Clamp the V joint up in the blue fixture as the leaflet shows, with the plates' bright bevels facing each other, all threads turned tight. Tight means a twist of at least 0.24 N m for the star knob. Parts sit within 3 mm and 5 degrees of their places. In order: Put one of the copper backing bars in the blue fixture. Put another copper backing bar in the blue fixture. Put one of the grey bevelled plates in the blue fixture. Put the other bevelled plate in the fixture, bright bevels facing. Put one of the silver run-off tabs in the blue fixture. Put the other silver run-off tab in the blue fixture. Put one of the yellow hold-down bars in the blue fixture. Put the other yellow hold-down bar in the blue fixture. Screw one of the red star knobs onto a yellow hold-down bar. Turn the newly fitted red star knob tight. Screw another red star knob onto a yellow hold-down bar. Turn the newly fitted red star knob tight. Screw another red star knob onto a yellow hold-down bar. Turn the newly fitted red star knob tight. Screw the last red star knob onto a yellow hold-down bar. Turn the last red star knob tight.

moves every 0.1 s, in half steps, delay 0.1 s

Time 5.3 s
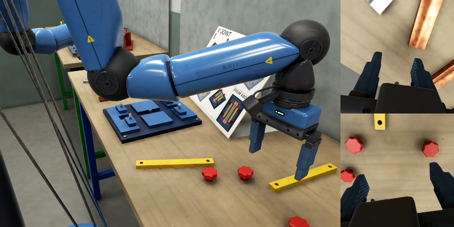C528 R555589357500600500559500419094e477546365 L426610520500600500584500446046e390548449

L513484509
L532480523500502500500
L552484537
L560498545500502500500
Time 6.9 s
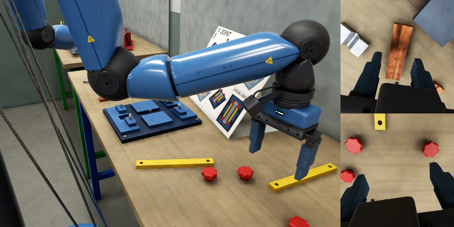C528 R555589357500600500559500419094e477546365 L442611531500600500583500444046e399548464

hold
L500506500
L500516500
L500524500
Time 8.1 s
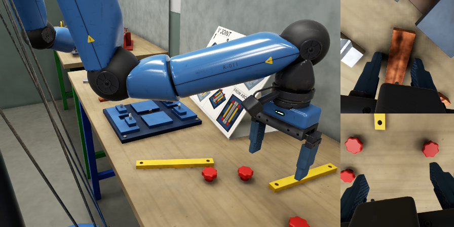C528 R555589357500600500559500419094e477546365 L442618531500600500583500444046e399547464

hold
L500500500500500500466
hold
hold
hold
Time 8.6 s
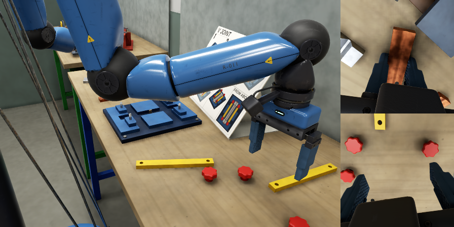C528 R555589357500600500559500419094e477546365 L442618531500600500583500444028e399547464

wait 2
L500490500
L500476498
L503458495
L509446487500502500500
L526448471498506499500
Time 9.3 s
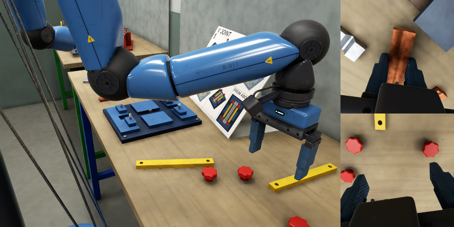C528 R555589357500600500559500419094e477546365 L443612530500600500583500444028e399548463

L544456451498512499500
L560470432497516497500
L569480420497518495500
L572484415497520495500
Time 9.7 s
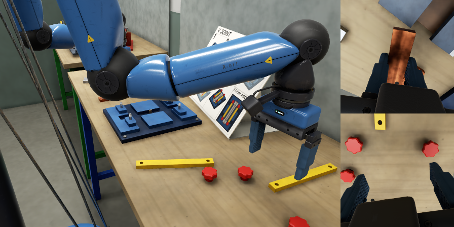C528 R555589357500600500559500419094e477546365 L453604518502600499577498436028e398548460

L576484414497520495500
L576486414495520495500
L576486414496520493500
L576488414496520493500
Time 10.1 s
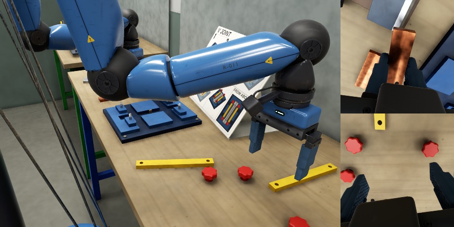C528 R555589357500600500559500419094e477546365 L470601499505600496566494425028e400548458

L576492414497520495500
L576496414497518495500
L576498414496518493500
L572504421496518493500
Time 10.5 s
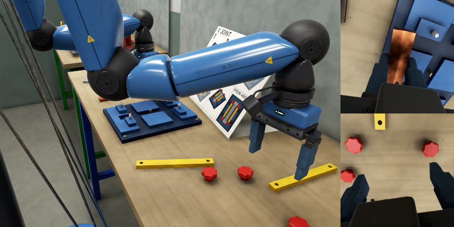C528 R555589357500600500559500419094e477546365 L486599479508599493554490417028e407547458

L562512432499516494500
L542524451499512496500
L526532471497506497500
L512530489
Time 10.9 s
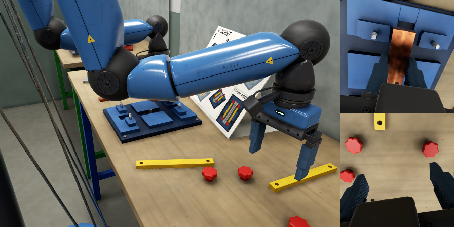C528 R555589357500600500559500419094e477546365 L497603467510599491545488412028e413546458

L501522498
L500510500
L500500500502502500500
hold
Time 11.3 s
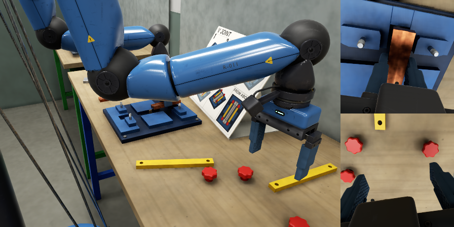C528 R555589357500600500559500419094e477546365 L499608465511599490544486411028e414546458

L500498500500500500500
hold
L498502500
L498506500
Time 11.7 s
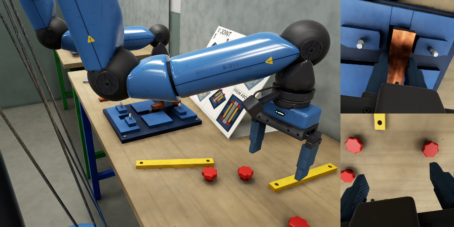C528 R555589357500600500559500419094e477546365 L499608465511599490544486411028e414546458

L498508500
L498506499
L496504499498500500500
L496502499499500502500
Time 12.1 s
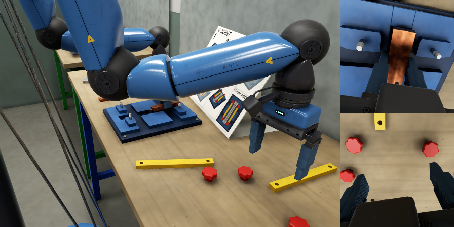C528 R555589357500600500559500419094e477546365 L498610465511599490544486411028e413546458

L498502499499500504500
L498502499497500505500
L498502500497500505500
L497500503497500505500
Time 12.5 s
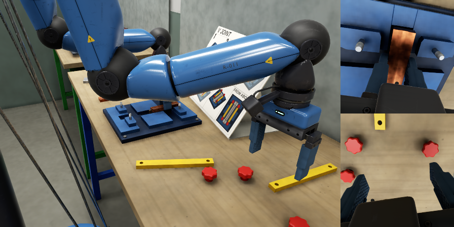C528 R555589357500600500559500419094e477546365 L498611465508599489544486411028e415545458

L497498503500500502500
L499498502504500501500
L500500502510500506500
L500502502514500509500
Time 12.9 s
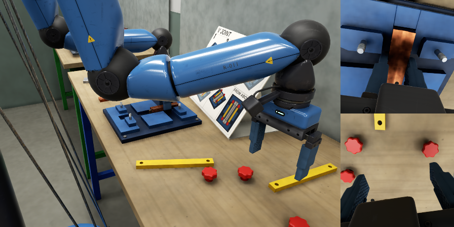C528 R555589357500600500559500419094e477546365 L498612465505599490544489411028e417545458

L500506500514500507500
L500510500512500505500
L500508500
L500506500
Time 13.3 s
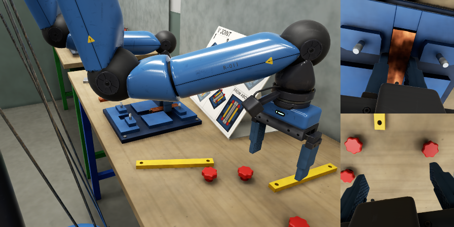C528 R555589357500600500559500419094e477546365 L498614466500600500545500411028e419544457

L500504500
hold
hold
hold
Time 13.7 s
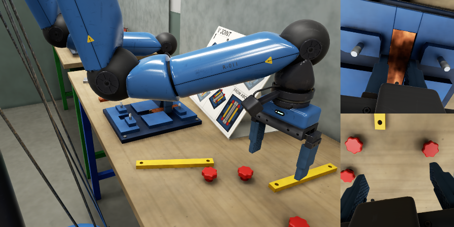C528 R555589357500600500559500419094e477546365 L498614466500600500545500411028e420544457

L500498500
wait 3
L500500500500500500510
L500500500500500500507
hold
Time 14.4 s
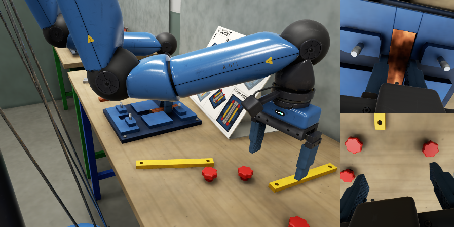C528 R555589357500600500559500419094e477546365 L498614466500600500545500411028e419544457

hold
L500496500
L500490498
L500476498
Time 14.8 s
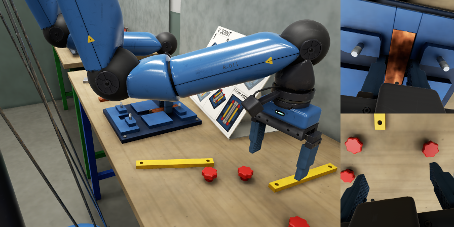C528 R555589357500600500559500419094e477546365 L498613465500600500545500411035e419544457

L498458499
L491446504500500500511
L475448516
L454458530
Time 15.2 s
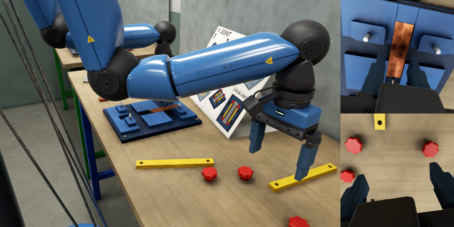C528 R555589357500600500559500419094e477546365 L496603467500600500545500410035e416545457

L428476544
L411490556
L402498562
L398502563
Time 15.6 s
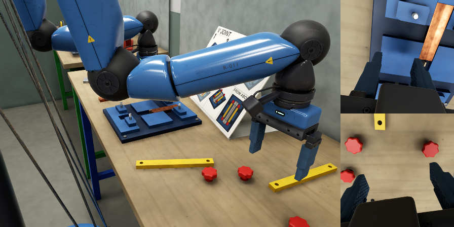C528 R555589357500600500559500419094e477546365 L480599477501600500545499411046e405547457

L398506563
L400512563
L401522560
L411530556
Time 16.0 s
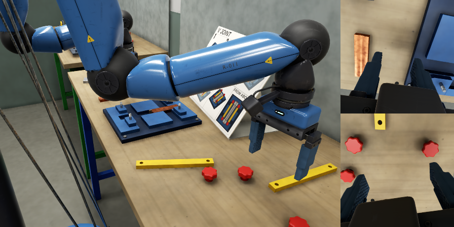C528 R555589357500600500559500419094e477546365 L456602493501600499545499411046e387548451

L427536546
L448538531
L473532517
L489520507
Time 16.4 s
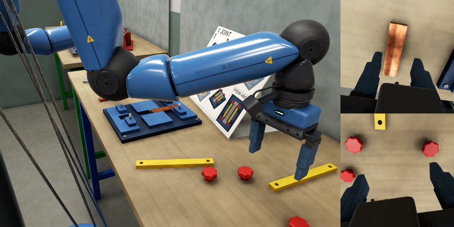C528 R555589357500600500559500419094e477546365 L444609500501600499545499411046e384548447

hold
L500502500
hold
hold
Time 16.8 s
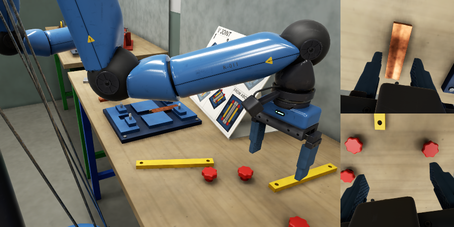C528 R555589357500600500559500419094e477546365 L443611500500600500545500411046e384548446

hold
L500506502
L500514502
L500524500500498500500
L500530500
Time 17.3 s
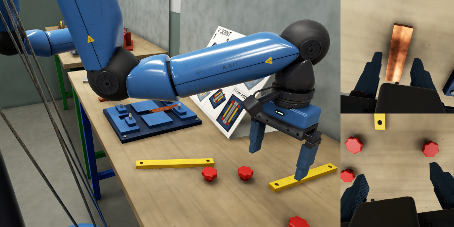C528 R555589357500600500559500419094e477546365 L444613500500600500545500411046e385548447

L500526500
L500516500
L500508500
hold
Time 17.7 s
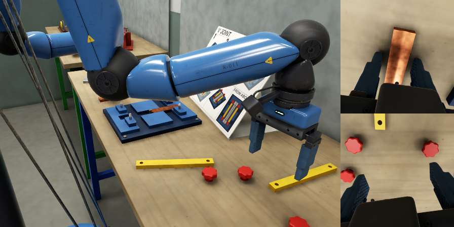C528 R555589357500600500559500419094e477546365 L444618500500600500545500411046e385548447

hold
L500498500500500500460
L500500500500500500460
L500500500500500500460
L500500500500500500464
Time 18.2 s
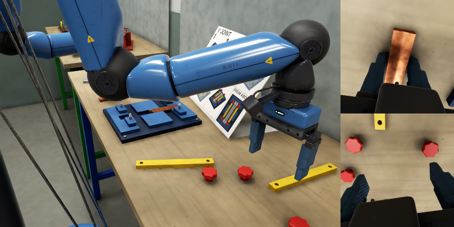C528 R555589357500600500559500419094e477546365 L444618500500600500545500411028e385548447

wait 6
L498498500
hold
hold
hold
L500488498
L500474498
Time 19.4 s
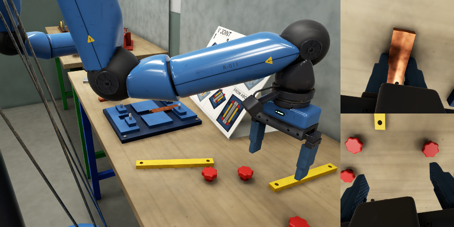C528 R555589357500600500559500419094e477546365 L444618500500600500545500411028e385548447

L504454493
L512440481498500500500
L525438457496500501500
L540444435494500499500
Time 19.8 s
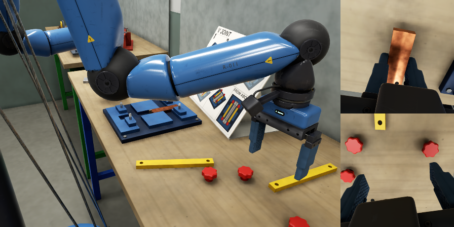C528 R555589357500600500559500419094e477546365 L445607497500600499546499411028e383548447

L551460414491500498500
L560474399491502498500
L565486392489502498500
L567494392489500498500
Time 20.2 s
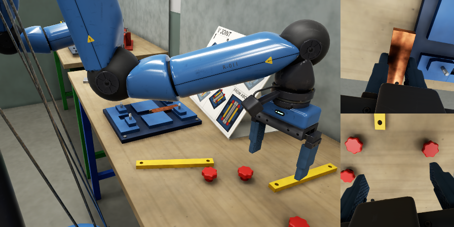C528 R555589357500600500559500419094e477546365 L455600480500600495545495411028e383548449

L564502396489500498500
L556510409489500498500
L542522433491500498500
L525534457
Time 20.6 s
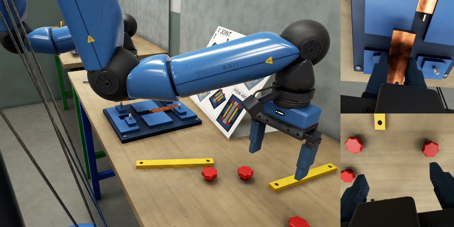C528 R555589357500600500559500419094e477546365 L469601458501599488545489411028e389548454

L511532479
L503524495
L500512500
hold
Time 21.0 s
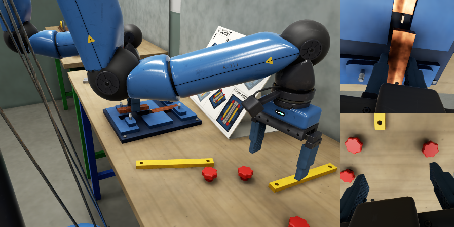C528 R555589357500600500559500419094e477546365 L472608452501599486545487411028e391548454

hold
L502502500498500500500
L502506501
L502508501
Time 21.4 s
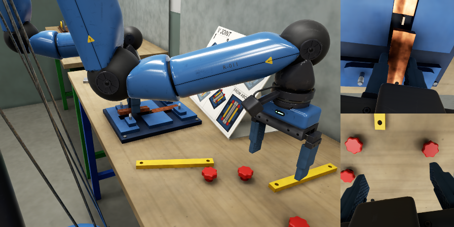C528 R555589357500600500559500419094e477546365 L472609452501599485545486412028e392548454

L504508501
L505504503
L505500503501498498500
L502502501503498495500
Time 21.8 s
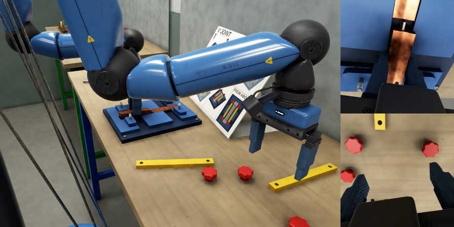C528 R555589357500600500559500419094e477546365 L473610452501599485545486412028e393548454

L502502501504500493500
L501502504503500493500
L499502504501500496500
L499500504502500500500
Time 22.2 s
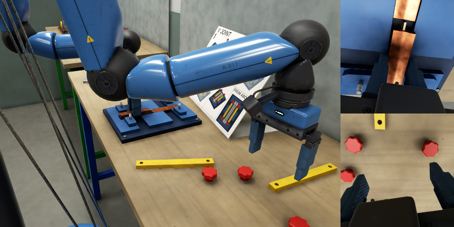C528 R555589357500600500559500419094e477546365 L473611453506599487544486411028e390548454

L499500504504500501500
L499502502511500504500
L499504502516498508500
L500506500514500509500
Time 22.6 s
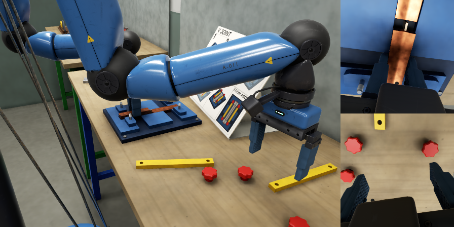C528 R555589357500600500559500419094e477546365 L473611453504600493545492411028e390548454

L500510500510500506500
L500514500505500503500
L500518500
hold
